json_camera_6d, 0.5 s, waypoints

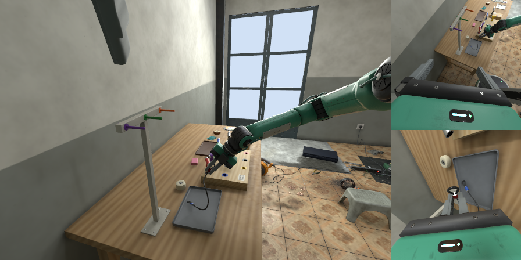R 63 178 823, -62 72 32, 75 66 -4, 13. L -123 -79 151, -14 40 90, 99 14 8, 110. Camera 615, -3 -94 -34
{"right": {"position": [0.063, 0.178, 0.823], "rotation": [0.237, -0.217, 0.947, 0.749, 0.661, -0.036], "gripper": 0.013}, "left": {"position": [-0.123, -0.079, 0.151], "rotation": [0.095, -0.904, 0.418, 0.986, 0.143, 0.085], "gripper": 0.110}}

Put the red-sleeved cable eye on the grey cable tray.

{"right": {"position": [0.069, 0.255, 0.842], "rotation": [0.228, -0.218, 0.949, 0.745, 0.667, -0.026], "gripper": 0.000}, "left": {"position": [-0.123, -0.079, 0.150], "rotation": [0.096, -0.904, 0.417, 0.986, 0.144, 0.085], "gripper": 0.110}}
